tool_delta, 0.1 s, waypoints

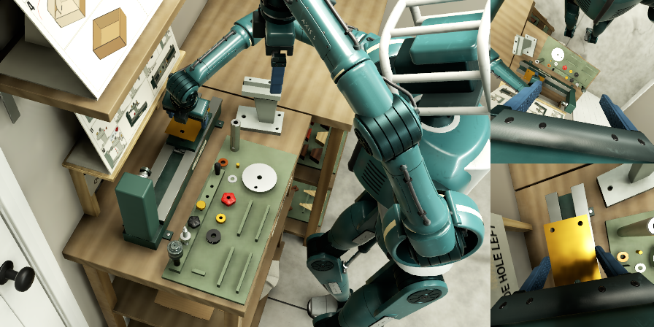R -111 1202 1034, 0 94 33, 95 10 -29, 84. L 83 761 794, 0 100 0, 3 0 -100, 110. Base. Camera 1324, 3 80 59, 100 -4 0

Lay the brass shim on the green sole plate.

R498500504500504500490 L500500500 B500500500
